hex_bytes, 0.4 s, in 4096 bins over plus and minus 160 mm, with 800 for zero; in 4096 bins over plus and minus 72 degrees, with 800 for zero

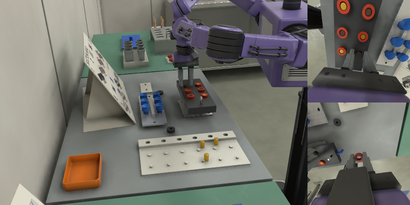R 97 448 1358, 0 100 0, -10 0 99, 25. L 101 499 1177, 1 100 0, -100 1 -10, 28. Base. Camera 595, -2 44 90, 100 5 0

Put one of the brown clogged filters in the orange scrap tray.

800800800800800800C9380380481F800800800B33800800800
